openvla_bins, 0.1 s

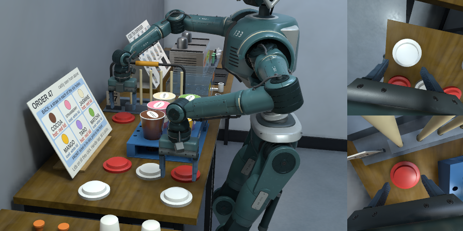R -211 -39 1967, -1 92 38, 98 8 -17, 83. L 15 178 1409, -1 92 38, -97 -9 21, 85. Base. Camera 769, 1 -93 -38

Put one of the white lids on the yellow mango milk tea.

128 128 128 128 128 128 192 128 136 128 128 128 128 196 128 128 128
